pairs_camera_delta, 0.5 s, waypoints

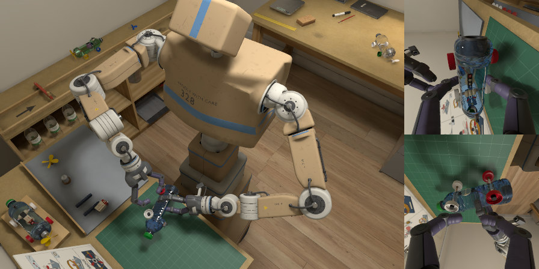R -161 215 1032, 38 79 49, 66 -60 45, 30, tips 0 -24 130, 0 23 131. L -135 249 1083, -95 6 31, 28 64 72, 45, tips 0 33 146, 0 -28 146. Base. Camera 1087, 0 -61 -79

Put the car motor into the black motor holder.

R: position x=-79 y=-42 z=+3 rotation rx=+1.5 ry=+3.0 rz=+5.8 grip=+3 thumb thumb_x=+0 thumb_y=-2 thumb_z=+0 index index_x=+0 index_y=+2 index_z=+0 | L: position x=+17 y=-9 z=-12 rotation rx=+3.1 ry=+0.4 rz=-0.3 grip=-15 thumb thumb_x=+0 thumb_y=-17 thumb_z=-4 index index_x=+0 index_y=+23 index_z=-7 | base forward=+0 left=+0 turn_left=+0.0
